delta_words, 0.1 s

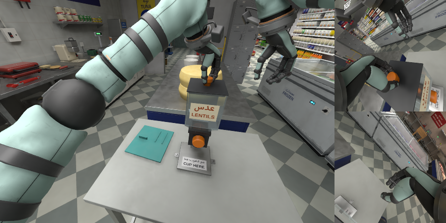R 272 121 350, -19 98 4, 96 19 -18, 22, tips 13 22 104, 17 56 105, 3 56 105. L 127 136 383, 4 100 -2, -74 2 -67, 20, tips 12 -23 104, 19 -54 105, 4 -56 104. Base. Head 3 23. Camera 534, -1 55 83, 100 1 0

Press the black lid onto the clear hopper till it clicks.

R away 2 tipaway 0 open 1t500500500i500500500m500500500 L down 12 away 2 tipnear 1 tipleft 1 close 15t505462480i497528486m501515494 B500500500 E499500
